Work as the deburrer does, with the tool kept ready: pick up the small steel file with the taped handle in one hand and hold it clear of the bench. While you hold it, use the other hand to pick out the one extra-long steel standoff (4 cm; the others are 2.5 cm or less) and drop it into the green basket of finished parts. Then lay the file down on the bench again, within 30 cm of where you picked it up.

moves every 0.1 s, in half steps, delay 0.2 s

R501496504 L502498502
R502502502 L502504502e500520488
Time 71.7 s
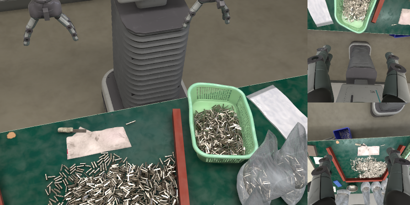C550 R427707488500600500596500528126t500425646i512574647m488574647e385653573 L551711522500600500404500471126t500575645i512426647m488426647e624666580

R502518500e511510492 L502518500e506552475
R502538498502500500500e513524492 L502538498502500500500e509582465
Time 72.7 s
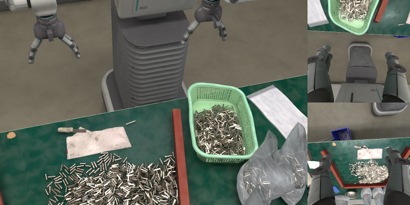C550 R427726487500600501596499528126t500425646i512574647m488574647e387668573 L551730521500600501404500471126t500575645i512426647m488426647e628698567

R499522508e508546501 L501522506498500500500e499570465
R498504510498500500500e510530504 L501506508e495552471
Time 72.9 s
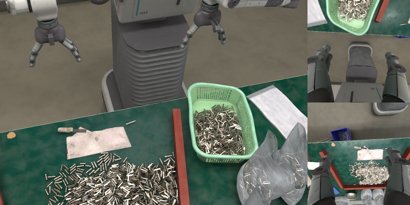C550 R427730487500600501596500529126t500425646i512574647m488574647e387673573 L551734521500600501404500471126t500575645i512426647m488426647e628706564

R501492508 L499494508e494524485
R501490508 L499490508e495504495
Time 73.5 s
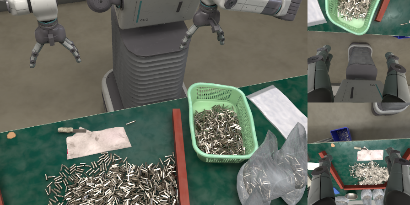C550 R426731488501600500596500529126t500425646i512574647m488574647e388680575 L551735523500600500404500471126t500575645i512426647m488426647e628716559

hold
hold
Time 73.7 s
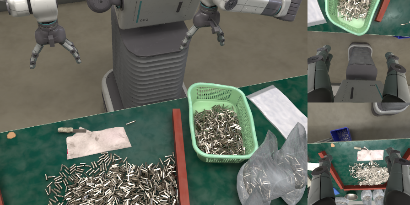C550 R427732488500600500596499529126t500425646i512574647m488574647e388680575 L551736522500600500404500471126t500575645i512426647m488426647e628716559

hold
hold
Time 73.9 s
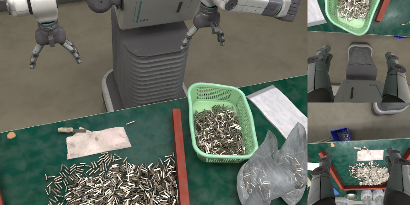C550 R427732488500600500596499529126t500425646i512574647m488574647e388680575 L551736522500600501404500471126t500575645i512426647m488426647e628716559

hold
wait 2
R503514494500486500500t500501500i500499500m500499500
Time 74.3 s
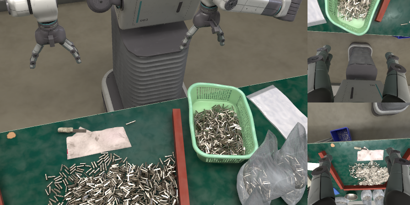C550 R427732488500600500596500529126t500425646i512574647m488574647e388680575 L551736522500600500404500471126t500575645i512426647m488426647e628716559

R505532485500472500500t500506500i500494500m500494500
R505542479500464502500t500512500i500488500m500488500
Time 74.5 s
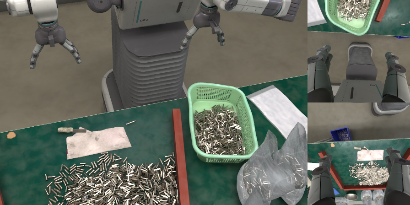C550 R427732488500600500596500529126t500425646i512574647m488574647e388680575 L551736522500600500404500471126t500575645i512426647m488426647e628716559

R508540477500464502500t500511500i500489500m500489500
R507540479500464500500t500510499i500490499m500490499
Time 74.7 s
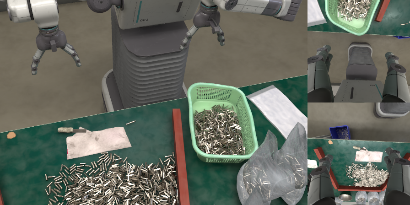C550 R427736485500600500591499540124t500429646i512570647m488570647e387681572 L551736522500600500404500471126t500575645i512426647m488426647e628716559

R507540481500464500500t500507500i500489500m500489500
R505538481498466500500t500506500i500489500m500489500
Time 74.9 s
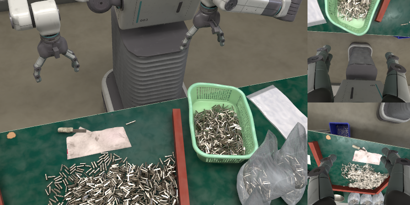C550 R428741483500600501585500553108t500437646i512562647m488562647e387683569 L551736522500600501404500471126t500575645i512426647m488426647e628716559

R505538481498466500500t500505500i500488500m500488500
R505540481500464500500t500506500i500489498m500489498
